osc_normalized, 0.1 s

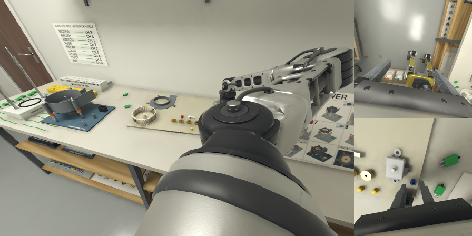R 72 -660 52, 0 0 -100, -79 -61 0, 34. L 299 164 442, 0 0 -100, 0 -100 0, 110. Base. Head -66 38. Camera 75 -79 487, 32 -72 -61, -91 -41 0

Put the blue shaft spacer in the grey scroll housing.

[-0.001, 0.003, -0.032, 0.000, 0.000, 0.000, 0.39, 0.000, 0.000, 0.000, 0.000, 0.000, 0.000, -1.00, 0.000, 0.000, 0.000, 0.000, 0.000]
